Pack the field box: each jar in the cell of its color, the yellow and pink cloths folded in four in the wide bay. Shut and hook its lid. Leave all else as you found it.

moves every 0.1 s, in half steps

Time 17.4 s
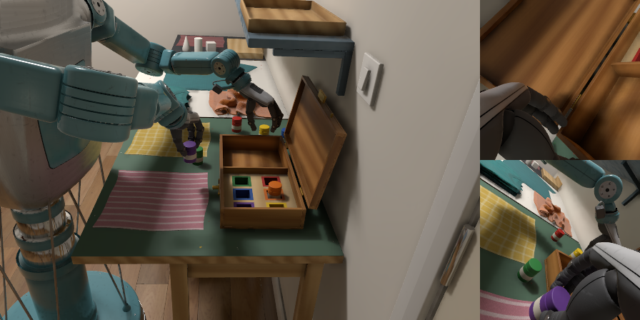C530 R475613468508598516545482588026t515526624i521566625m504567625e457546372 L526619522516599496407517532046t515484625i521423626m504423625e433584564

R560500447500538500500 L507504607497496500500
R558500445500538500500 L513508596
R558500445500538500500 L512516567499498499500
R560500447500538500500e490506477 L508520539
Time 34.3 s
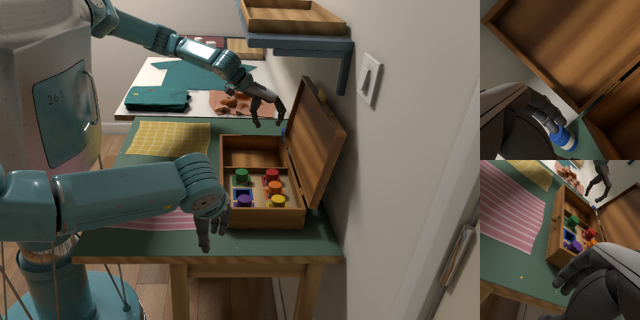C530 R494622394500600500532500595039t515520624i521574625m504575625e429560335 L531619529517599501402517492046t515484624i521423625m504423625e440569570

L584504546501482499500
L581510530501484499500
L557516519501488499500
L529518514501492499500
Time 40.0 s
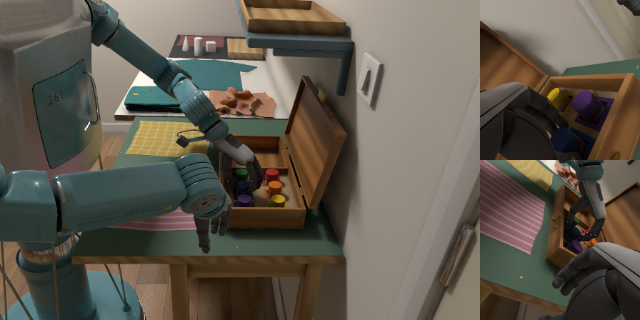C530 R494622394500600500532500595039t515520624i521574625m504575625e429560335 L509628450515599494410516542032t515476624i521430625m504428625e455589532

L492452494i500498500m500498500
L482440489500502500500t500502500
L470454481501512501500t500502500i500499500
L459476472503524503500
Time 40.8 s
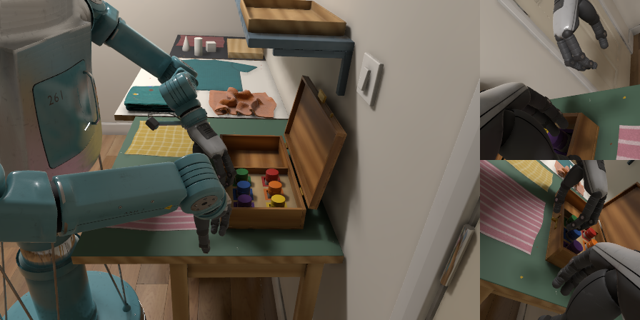C530 R494622394500600500532500595039t515520624i521574625m504575625e429561335 L490618437510599494428512568037t515479624i521427626m504426625e459586529

L424500448504536504500
L424502448504538504500
L424502448504538504500
L424500448503536503500
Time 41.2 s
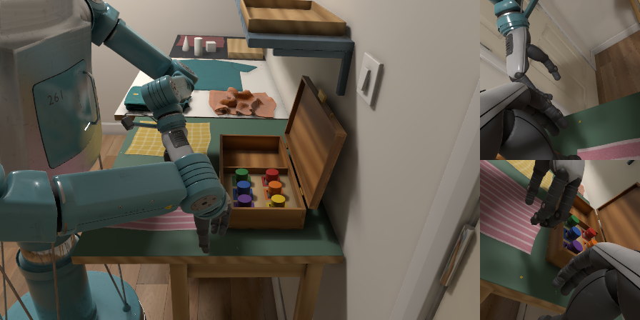C530 R494622394500600500532500595039t515520624i521574625m504575625e429560335 L474618426506600495448508585037t515479624i521427626m504426625e460587522

L424500448504536502500
L424500448505536503500
L425502446504536504500
L425502446503536503500t500501501i500498500m500499500
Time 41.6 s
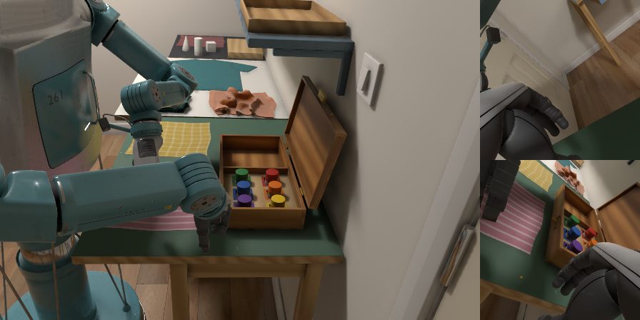C530 R494622394500600500532500595039t515520624i521574625m504575625e429560335 L457619414503600497472504596037t515479624i521427626m504426625e461587511

L430502452503536503500
L437502457504536504500t501501500e504486451
L447514462503532503500e501490456
L455524468503526503500
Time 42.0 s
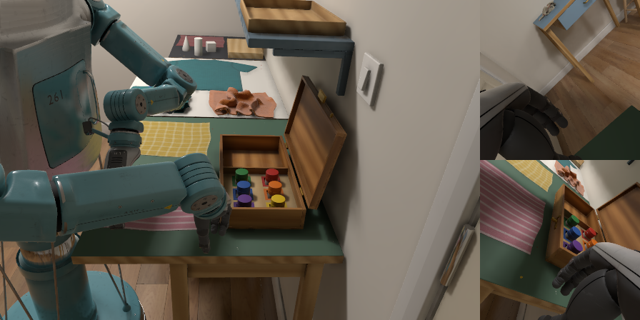C530 R494622394500600500532500595039t515520624i521574625m504575625e429560335 L444621406501600499497501600040t515480624i521425626m504425625e462585501

L469528480501518501500
L482524489501512501500
hold
L499506499
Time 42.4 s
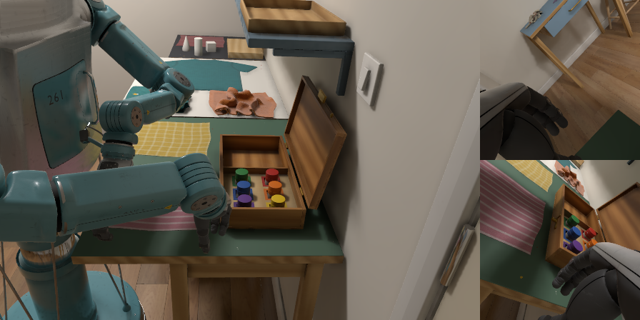C530 R494622394500600500532500595039t515520624i521574625m504575625e429560335 L441625403500600500504500600040t515481624i521425626m504425625e460586497

hold
hold
B499501501
B495507506
B487518516
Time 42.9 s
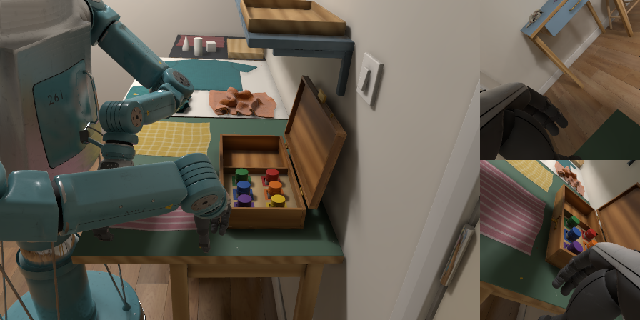C530 R494622395500600501531499595039t515520624i521574625m504575625e429560336 L441625405500600500503500600040t515481624i521425626m504425625e459586499

B479530527
B472539535
B468544540
B467545541
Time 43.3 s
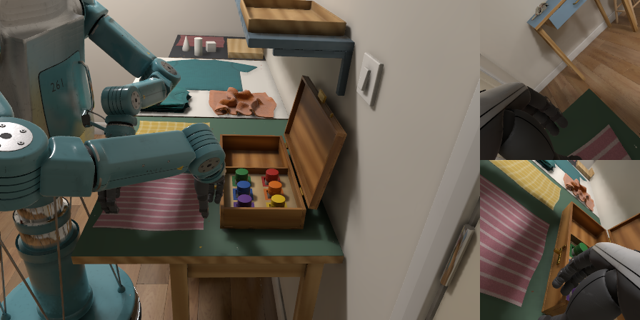C530 R490622425500600500521500598039t515520624i521574625m504575625e431560359 L436625429500600500493500600040t515481624i521425626m504425625e445586524

B469542537
B475534531
B483524522
B492511511
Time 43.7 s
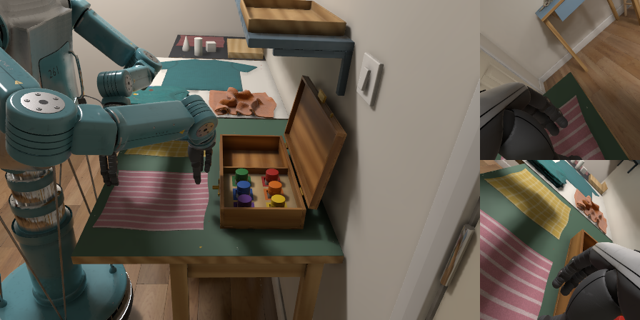C530 R483621453500600500512500599039t515520624i521574625m504575625e431560382 L429625452500600499484501599040t515481624i521425626m504425625e429586547

hold
hold
hold
hold
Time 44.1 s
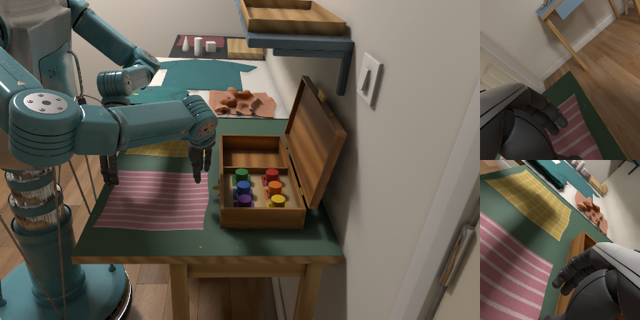C530 R483622453500600500511500599039t515520624i521574625m504575625e431560382 L429625452500600500483500599040t515481624i521425626m504425625e428586548

hold
hold
R501514499 L500512500
R501530499 L499524499
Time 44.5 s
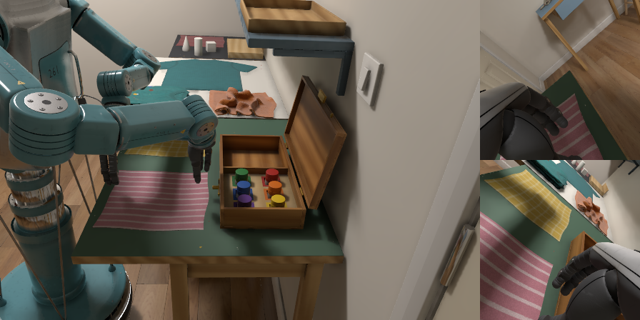C530 R483622453500600500511500599039t515520624i521574625m504575625e431561383 L429625452500600500483500599040t515481624i521425626m504425625e428586548

R500550497 L500542497
R499562496 L502552496
R499558496 L500546497
R501544499 L499534499
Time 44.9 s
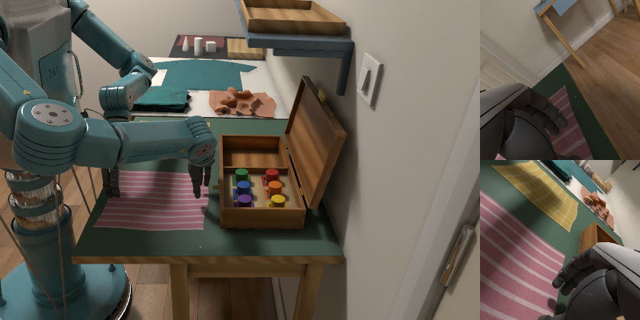C530 R483634453500600500511500599039t515520624i521574625m504575625e430566385 L429635452500600500483500599040t515481624i521425626m504425625e425590548

R500530500 L500524500
R500522500 L500518500
R501514499 L500510500
L501508501
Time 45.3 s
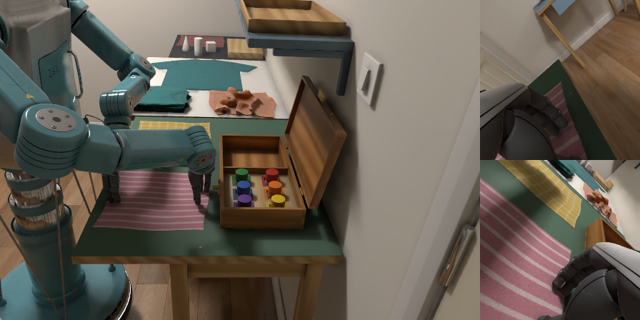C530 R483638453500600500511500599039t516519624i521574625m504574625e430569386 L429638451500600499483501599040t515481624i521426626m504426625e424591548

hold
Rt499502500i500498500m500498500 Lt500497500i500503500m500503500
Rt499504500i500496500m500496500 Lt500495500i500506500m500505500
Lm500505500
R499508499i500495500m500496500 Lt500495500i500506500m500505500
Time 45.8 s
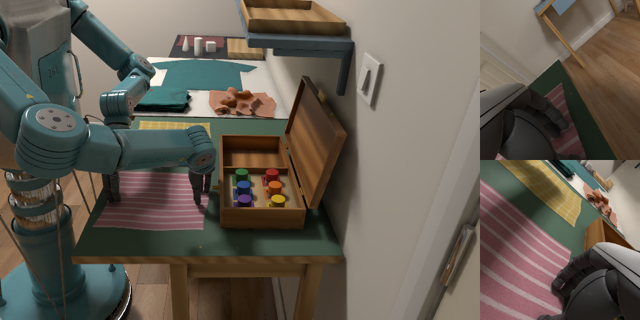C530 R483638453500600500511500599036t516520624i521571625m504571625e430569386 L429638451500600499483501599034t515478624i521429626m504430625e424591548

R499508499t499504500i500495500m500496500 Lt500495500i500507500m500505500
Rt499505500m500496500 Lm500505500
Ri500495500m500496500 Lt500495500i500508499m500505500
Rt499501500i500495500m500496500 Lt500495500i500502499m500505500
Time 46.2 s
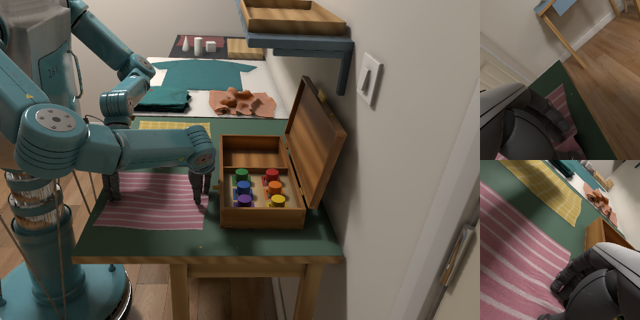C530 R483638453500600500512500599030t516521625i521566625m504566625e430569386 L429638451500600499483501599024t515474625i521434626m504436625e424591548

Ri500495500m500496500 Lt500495500m500505500
Ri500494500m500496501 Lt500495500m500505500
Ri500494500m500496501 Lt500495500m500506500
Ri500494500m500495500 Lt500497500m500506500
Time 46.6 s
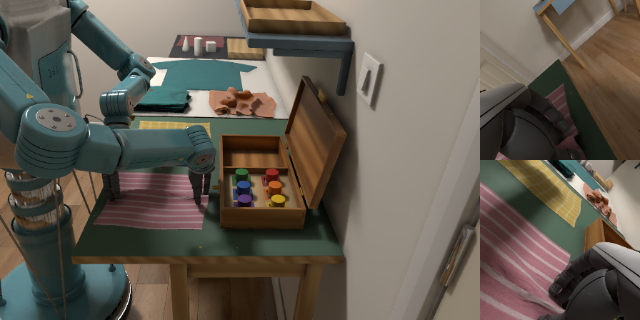C530 R483638453500600500511500599026t516520625i521561626m504562626e430569386 L429638452500600500483500599019t515472625i521433625m504442626e424591548

Ri500493500m500494500 Lt500499499m500506499
Ri500493500m500494500 Lm500506499
Ri500492499m500495500 Lm500506499
Ri500498499m500494500 Lt500499500m500505500
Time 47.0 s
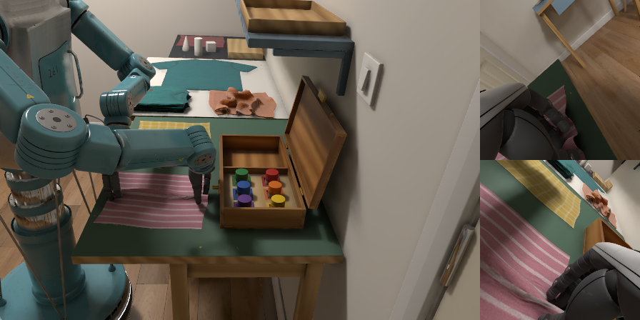C530 R483638453500600501511499599019t515521625i521555626m504555626e430569386 L429638451500600500483500599017t515473624i521434625m504448625e424591548

Rm500494500 Lt500499500m500505500
Rm500494500 Lt500498500m501501500
Rm500495500 Lt501487497i500507498m501503498
Rt500509499i500495499m500499499 Lt502476493i499514496m501506496
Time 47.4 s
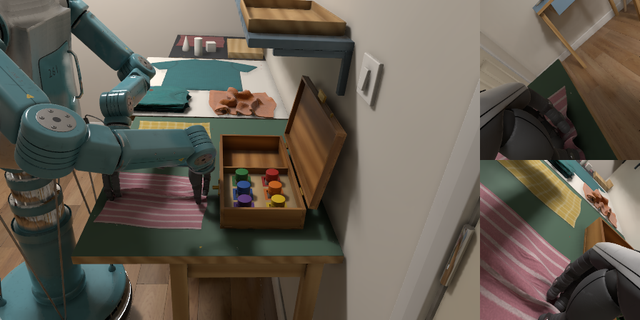C530 R483638453500600501511499599015t515522624i521555625m504548625e430569386 L429638452500600500483500599009t515469624i521437624m504451625e424591548

Rt501520496i499488496m500496497 Lt503470489i499517494m501509495
Rt502530491i498482492m500493495
Rt503529490i498483492m500492496 Li500507497m500509496
R499500501t502524491m501493497 L499500501
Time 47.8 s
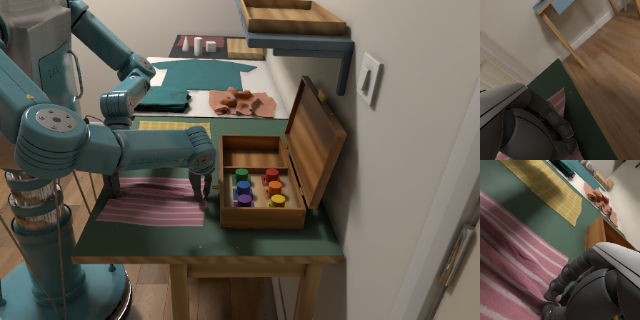C530 R483638453500600500511500599000t516533623i523546623m503545623e430569386 L429639451500600500483500599000t516459621i521445622m504453624e424591548

R499494501i496488494m502493497 L499494501t502482492i500508497
R500484500t502525491i497486494m502492497 L500482500t502481492i499510497m502508497
R500474500i497485493 L500474500m502508497
R500470500t502526490i498484493 L499470499t502480491i499511496
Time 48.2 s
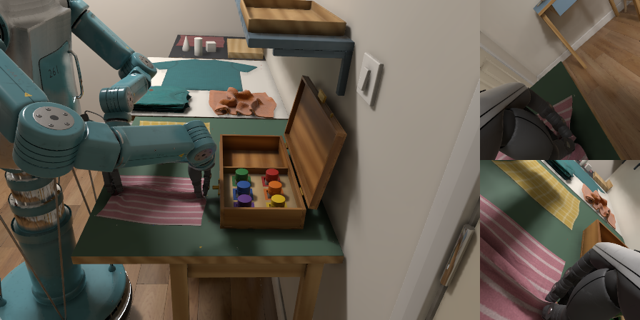C530 R483635453500600500511500599000t515533624i520547624m503545624e430567385 L429635452500600500483500599000t516459622i520445623m503455624e425590548

R500474500t503527489i498483491e505480493 L499472501t502479491i500512496m502508496
R501484499e504484496 L500482500
Rt503528489i498483491e501494499 L500494500
R500498500 Lt501478490i499512495
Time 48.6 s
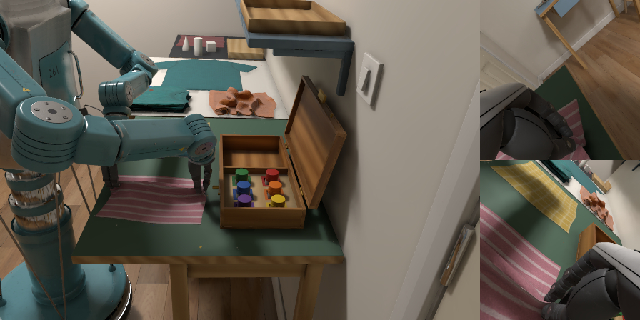C530 R483632453500600500511500599000t516533624i521546624m503544624e431565384 L429632452500600500483500599000t518459622i521446624m506454625e426589548

hold
L500498500
R502488496i498482491 L499488496500500503500
R502470490 L502472490500500506500
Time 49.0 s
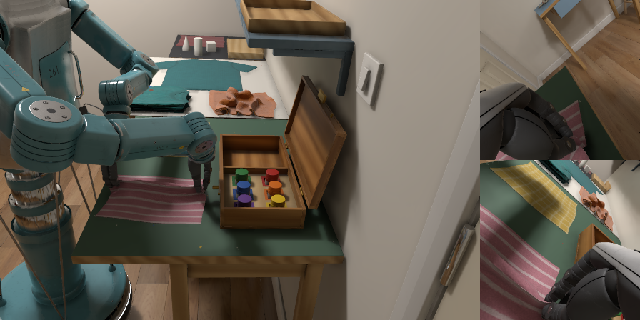C530 R483630452500600500511500599000t516533624i521546624m503544624e431564384 L429630451499600500483500599000t518459622i521446624m506454625e426589547

R501444483 L502444482501500510500e524468479
R500422476t503529489 L501422475499502514500e543438473
R500408470 L503408470499500517500e555410472
R500410473t503529488 L504412475499500517500e551400476
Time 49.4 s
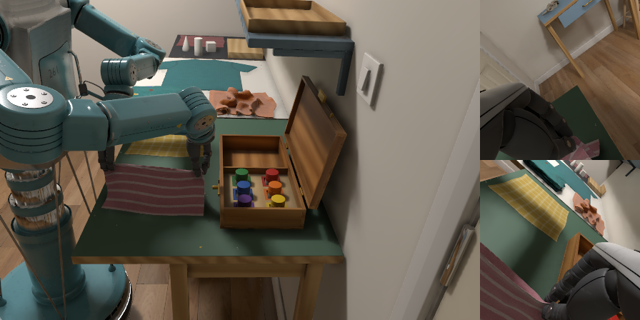C530 R483613447500600500512500599000t516533624i521546624m503544624e429557379 L429613446489599499484499599000t518459622i521446624m506454625e434577542

R501434489497500500500 L503436492498500513500e536424495
R499462511494500500500 L502466511495500507500e517466519
R498502542490500501500 L499504544490498501500e500508557
R499530568487500501500 L498532569486498494500
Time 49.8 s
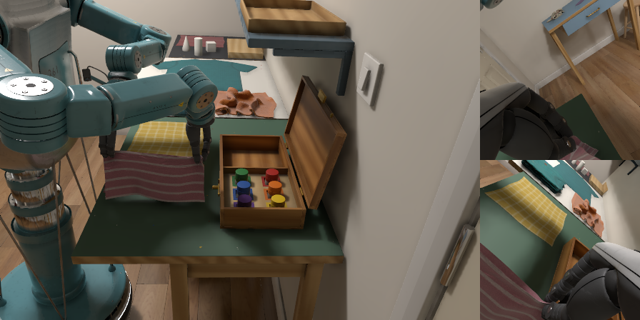C530 R482609451500600495512505599000t516533624i521546624m503544624e430553379 L429608450486599494483503599000t518459622i521446624m506454625e439568547

R499548589484500501500 L497550589485498492500
R499554598482500500500 L495554596482500492500
R497556599480500499500 L495556599481500490500
R497556599482500498500 L495558599482498489500
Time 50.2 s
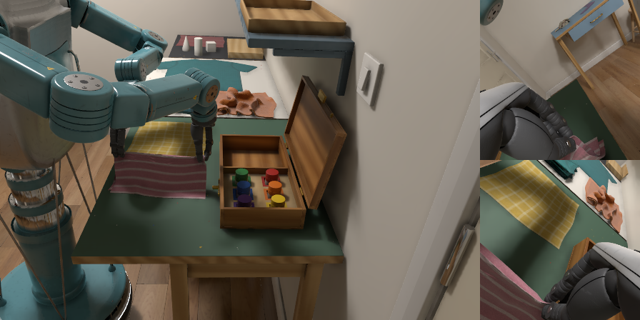C530 R482620471500598482512518598000t516533624i521546624m503544624e441557396 L429620470493598481483517597000t518459622i521445624m506454625e430577572

R496556592485500498500e537516596 L495558590484498491500
R497556581486500499500 L496558579485498492500
R499556565486500499500 L498558566488498492500
R498554555487500498500t502528489i498483491 L498556555489500494500
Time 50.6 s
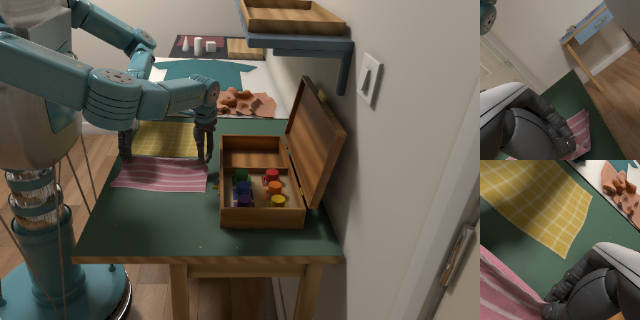C530 R482630486500596472512528595000t516533624i521546624m503544624e447561415 L428630484499596472483528595000t518459622i521445624m506454625e417581592

R499544541t501517494i499494497m501502499 L499544541493500495500t499489496i499504498m498500498
R500530527t500496500i501515502m500520502 L500530527t498511501i500488501m498482500
R501516516500500500500t499481501i500529502m500528502 L499516514t497526502i500480502m499467502
R499504511t499477501i500528501m500527501 L501504510t497530502i500477501m499472501
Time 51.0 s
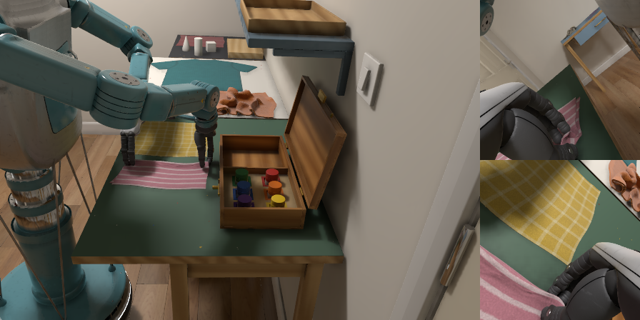C530 R482637492500595469512531594023t515525625i521562626m503565626e447565424 L428637491501595468484531594024t516471624i521432625m504432627e412580597

R499498514t500483500i500517499m501514499 L501498516t499520501i500484501m500486499
R499500520i500518499m501511499 L500500521t499515500m500494498
R499498525t500499499i501516499m501510499 L500500524t499513500i500498500
R497494524i500515500m501506500 L501496526t499512500m500497500
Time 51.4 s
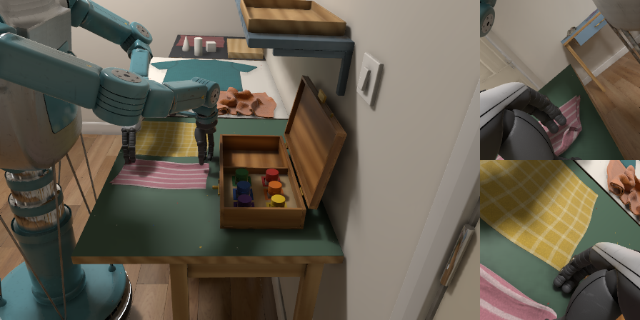C530 R482636496501595469512531594050t515514624i521579624m504580625e447565428 L428636495501595469484531594048t515485624i521421625m504421625e412577599

R499486517i500512500m500502500 L500488518t499510501
R498474507i500507500m500498500 L502476511t499507500
R492456497i500498500 L511458506501498501500t500499500
R487446485501502499500i500493501e508466466 L521446505501496501500t500494500e514466509
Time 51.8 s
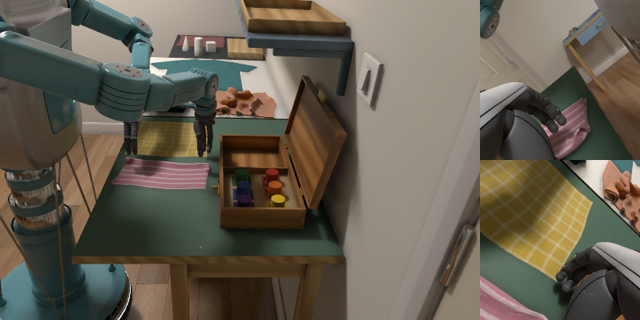C530 R480629497501595469512530594053t515514624i521586624m504580625e448562428 L430629498501595469483530594055t515492624i521421625m504421625e412573602

R484458479504514499500i500492501 L521460503505486503500e501490504
R483480475509526498500 L520480501510474505500e487520498
R476494465510534496500 L523492498511466506500t500498500
R471496456512534495500 L528494499510464505500
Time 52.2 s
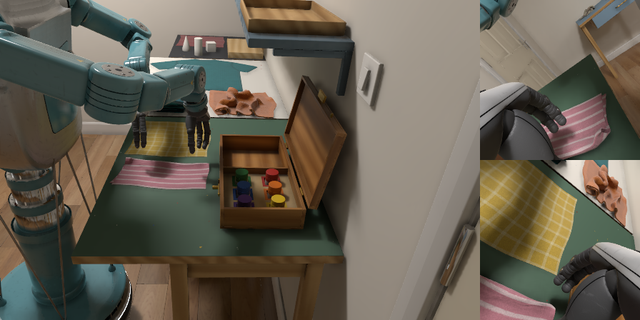C530 R476625491498597475531524592050t515514624i521579625m504579625e448559416 L435625498502597476464523590051t515487624i521421625m504421625e411575602

R467498451512534495500 L530496497511466503500
R467498451512534495500 L534496499511466503500
R467498451510534496500 L536496498510466505500
R467498449510534496500 L536498498511466506500
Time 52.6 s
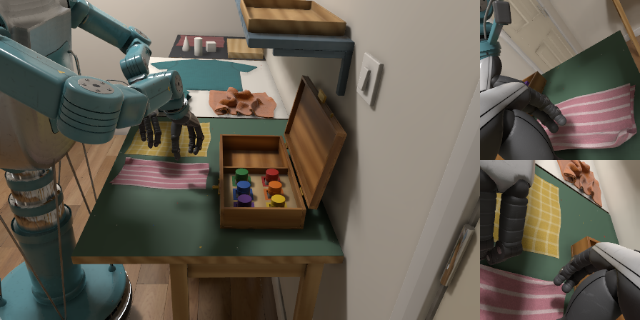C530 R469624481497599484553515583050t515514624i521579625m504579625e442560400 L442624498504599484442515580050t515486624i521421625m504421625e411580598

R466498450512536495500 L536498498512466505500
R466498450512536495500 L536496498512466505500
R467498451510534496500e461508444 L536496498510466505500
R467498451510534496500 L537498499510466505500
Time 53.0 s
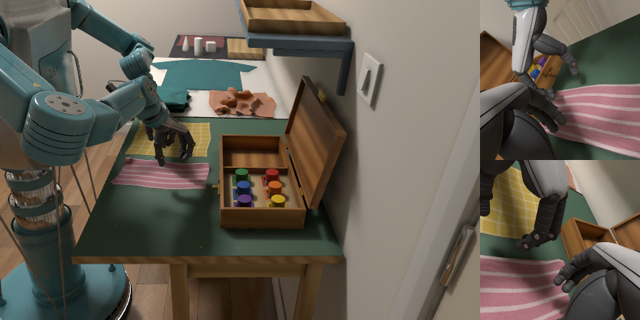C530 R462624471498600493573506568050t515514624i521579625m504579625e434563387 L449624498502600493423506564050t515486624i521421625m504421625e415584590

R469498453510532496500 L534498499511468503500
R473498457510528496500 L530498497511472503500
R482498471507520496500 L523498498508480503500
R487498482504512499500 L514500501504488502500e514494485
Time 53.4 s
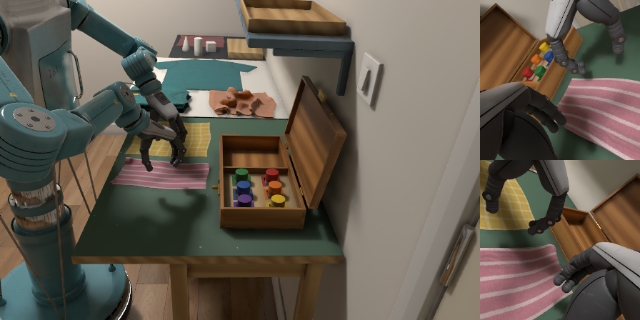C530 R457623464500600500584500554050t515514624i521579625m504579625e425565379 L455623498500600499413501550050t515486624i521421625m504421625e419586582

R493500493500506500500 L506500500e509494495
L501500499500498500500
R500502500500500500500
hold
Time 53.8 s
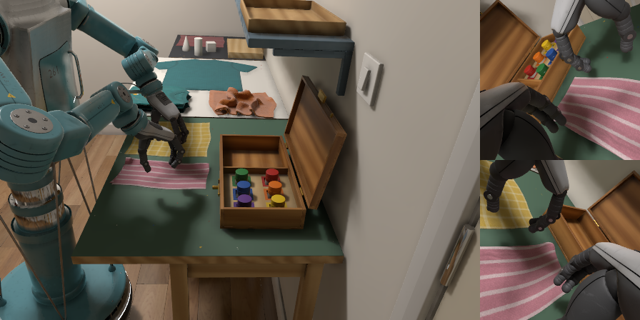C530 R456623463500600500585500552050t515514624i521579625m504579625e424565378 L456623498500600500412500548050t515486624i521421625m504421625e420585581

R500500500
R500502503 L499502499
R498510507500506500500 L499510490
R494522511500512500500 L498520477500498500500
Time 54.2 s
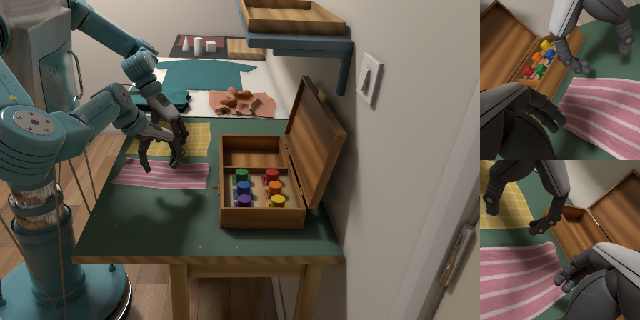C530 R456625464500600500587500550050t515514624i521579625m504579625e424566378 L455625496500600500412500548050t515486624i521421625m504421625e420585581

R490538519500518500500 L497538460500496500500
R489550523500520500500 L494552452500494500500
R491552516500514500500e503536530 L496552466
R495544507 L498544486
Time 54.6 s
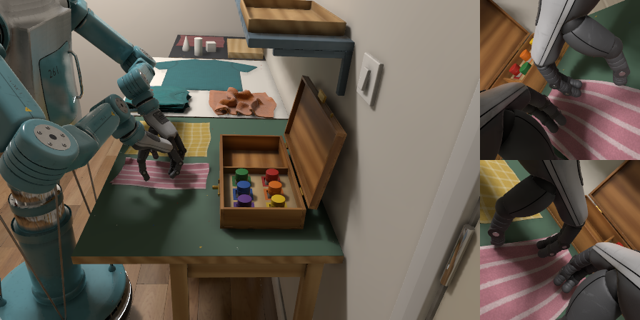C530 R454635467500600500592500540050t515514624i521579625m504579625e425575385 L455635489500600500411500545050t515486624i521421625m504421625e419591572

R500534503 L500534497
R499524501 L499524499
R500512500 L500512500
Rt500501501
